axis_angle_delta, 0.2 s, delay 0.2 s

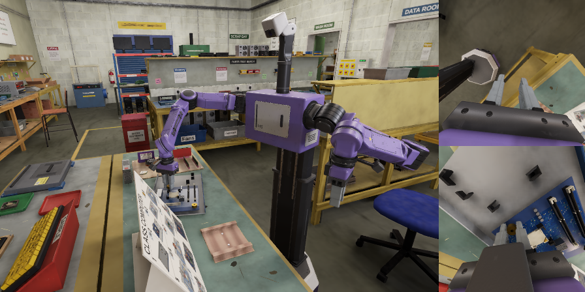R 548 -261 31, 0 0 -100, -48 88 0, 20. L 329 420 176, 0 0 -100, 99 17 0, 33. Base. Camera 1037 676 599, -62 -71 -34, -75 66 -2

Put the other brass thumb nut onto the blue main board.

right position: 0.0 0.0 -0.3; rotation: 0.00 0.00 -1.00 27.7; gripper: 0.0
left position: 0.0 0.0 0.0
